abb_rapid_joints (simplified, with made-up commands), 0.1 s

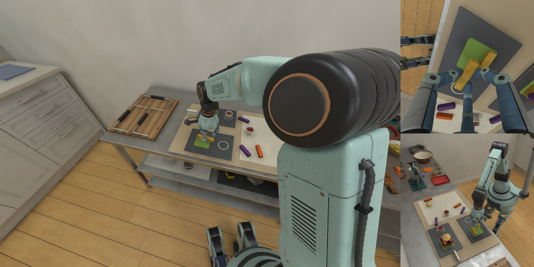R joints -13 18 94 -3 57 41, 474 105 78, -1 -1 -100, 90 -44 0, 22, tips 0 -19 147, 16 11 146, -15 11 146. Torso joints 153. Base. Camera 60 199 581, 66 -9 -75, -14 -99 0
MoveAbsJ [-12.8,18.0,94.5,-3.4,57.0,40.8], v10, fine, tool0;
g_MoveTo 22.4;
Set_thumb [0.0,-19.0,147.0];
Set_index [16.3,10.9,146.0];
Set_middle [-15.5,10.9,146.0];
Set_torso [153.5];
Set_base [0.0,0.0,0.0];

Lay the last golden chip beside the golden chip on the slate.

MoveAbsJ [-14.6,20.0,92.5,-3.3,56.9,39.1], v200, fine, tool0;
g_MoveTo 7.4;
Set_thumb [0.0,-14.6,145.2];
Set_index [13.9,8.0,144.7];
Set_middle [-13.2,7.9,144.7];
